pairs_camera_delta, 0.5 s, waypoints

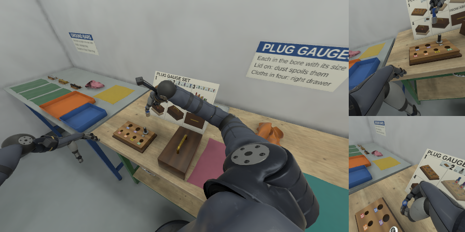R -144 -44 622, -51 66 55, -2 -65 76, 3, tips 16 34 124, 16 58 125, 7 45 62, -10 43 56, -22 42 51. L -424 166 580, 33 73 60, -17 67 -72, 96, tips 15 12 123, 21 -106 124, 4 -106 125, -13 -107 122, -28 -104 102. Base. Head -41 41. Camera 1452, 0 -75 -66

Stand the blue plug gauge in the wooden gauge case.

R: position x=-104 y=+16 z=+21 rotation rx=+0.2 ry=+0.0 rz=+0.2 grip=-3 thumb thumb_x=+2 thumb_y=+15 thumb_z=-5 index index_x=+2 index_y=-15 index_z=-6 middle middle_x=+0 middle_y=+0 middle_z=+0 ring ring_x=+0 ring_y=-1 ring_z=+0 little little_x=+0 little_y=+0 little_z=+0 | L: position x=+0 y=+0 z=+0
